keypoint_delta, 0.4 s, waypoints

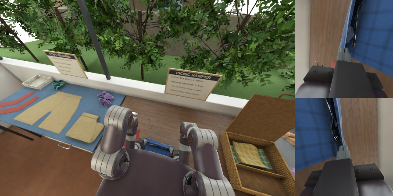R 205 917 232, -8 67 73, 19 -71 67, 2. L -19 918 300, 48 67 57, -19 71 -68, 2. Base. Head 15 48. Camera 958, 0 74 67, 100 0 0

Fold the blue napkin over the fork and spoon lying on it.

R500504492500496505498502498 L496504492502496504500502498 B501500500
